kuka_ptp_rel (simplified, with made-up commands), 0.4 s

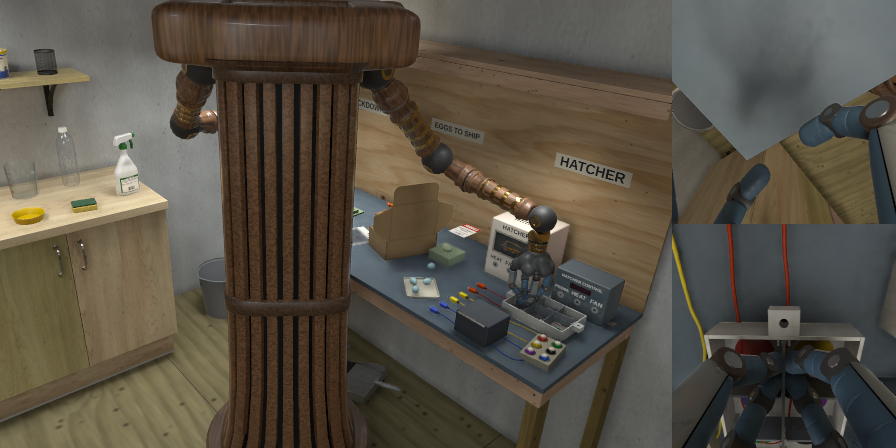R joints 50 44 98 86 -45 -81 -44, -58 -767 880, -1 1 -100, -15 -99 -1, 3, tips 0 -12 178, 12 -1 178, 0 11 177, -11 -1 178. L joints 27 52 -78 79 51 -92 95, 729 88 1019, 0 -1 -100, -67 -74 1, 46, tips 0 32 163, 144 0 159, 0 -33 163, -146 0 157. Torso joints 601. Base. Camera -1605 -21 1858, 91 -7 -42, -6 -100 3

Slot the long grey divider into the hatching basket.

R: PTP_REL {A1 -0.05, A2 -0.10, A3 0.00, A4 -0.13, A5 0.09, A6 0.09, A7 0.13}
R: GRIP(0.0)
R: SET_index({index_x 0.1, index_y -1.4, index_z 1.0})
